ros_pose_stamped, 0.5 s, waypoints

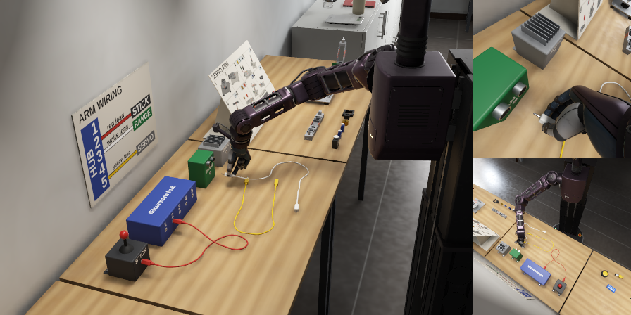R 518 -321 48, 33 42 -85, -24 -83 -50, 9, tips 12 28 104, 20 49 105, 5 50 105, -9 36 47, -18 35 43. Base. Camera 310 1221 1003, 10 -86 -50, -99 -10 -4
pose: {position: {x: 0.5184, y: -0.3206, z: 0.0479}, orientation: {x: -0.948, y: 0.159, z: -0.131, w: 0.244}}
gripper: {position: 0.0086}
thumb: {thumb_x: 0.0118, thumb_y: 0.0282, thumb_z: 0.1041}
index: {index_x: 0.0202, index_y: 0.0490, index_z: 0.1052}
middle: {middle_x: 0.0049, middle_y: 0.0498, middle_z: 0.1051}
ring: {ring_x: -0.0089, ring_y: 0.0360, ring_z: 0.0467}
little: {little_x: -0.0185, little_y: 0.0352, little_z: 0.0428}
base: {forward: 0.0000, left: 0.0000, turn_left: 0.000}

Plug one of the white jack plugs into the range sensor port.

pose: {position: {x: 0.5184, y: -0.3205, z: 0.0479}, orientation: {x: -0.948, y: 0.158, z: -0.132, w: 0.243}}
gripper: {position: 0.0000}
thumb: {thumb_x: 0.0136, thumb_y: 0.0377, thumb_z: 0.1010}
index: {index_x: 0.0192, index_y: 0.0441, index_z: 0.1034}
middle: {middle_x: 0.0052, middle_y: 0.0444, middle_z: 0.1025}
ring: {ring_x: -0.0081, ring_y: 0.0354, ring_z: 0.0469}
little: {little_x: -0.0182, little_y: 0.0353, little_z: 0.0430}
base: {forward: -0.0001, left: -0.0002, turn_left: -0.001}
